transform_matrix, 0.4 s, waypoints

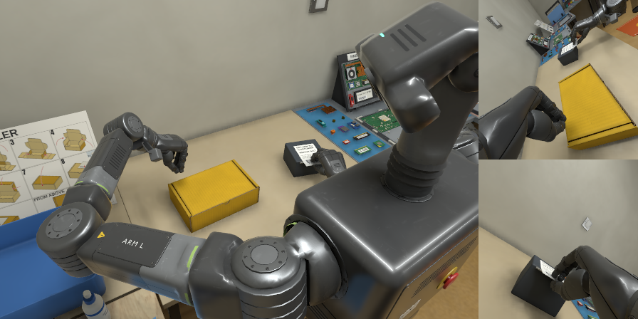R 407 -296 861, 72 -24 -65, 62 -20 76, 3, tips 14 38 124, 21 55 125, 4 57 125, -13 54 123, -27 53 109. L 541 132 934, 2 -10 -99, -15 98 -10, 0, tips 14 -39 124, 21 -48 125, 4 -50 125, -12 -51 122, -28 -53 109. Base. Camera -134 380 1566, 63 -43 -65, -54 -84 2
right matrix: 0.314 0.619 0.720 0.407 0.949 -0.201 -0.241 -0.296 -0.005 0.759 -0.651 0.861; gripper: 0.003; thumb: 0.014 0.038 0.124; index: 0.021 0.055 0.125; middle: 0.004 0.057 0.125; ring: -0.013 0.054 0.123; little: -0.027 0.053 0.109
left matrix: -0.988 -0.152 0.021 0.541 -0.154 0.983 -0.103 0.132 -0.005 -0.105 -0.994 0.934; gripper: 0.000; thumb: 0.014 -0.039 0.124; index: 0.021 -0.048 0.125; middle: 0.004 -0.050 0.125; ring: -0.012 -0.051 0.122; little: -0.028 -0.053 0.109
base: 0.000 0.000 0.000

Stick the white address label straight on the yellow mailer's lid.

right matrix: 0.315 0.625 0.714 0.402 0.949 -0.206 -0.238 -0.295 -0.001 0.753 -0.658 0.874; gripper: 0.000; thumb: 0.016 0.047 0.122; index: 0.020 0.053 0.124; middle: 0.004 0.053 0.124; ring: -0.013 0.050 0.121; little: -0.027 0.054 0.109
left matrix: -0.988 -0.152 0.020 0.542 -0.154 0.983 -0.102 0.131 -0.004 -0.104 -0.995 0.933; thumb: 0.015 -0.043 0.123; index: 0.021 -0.050 0.124; middle: 0.004 -0.049 0.125; ring: -0.012 -0.050 0.122; little: -0.028 -0.053 0.110
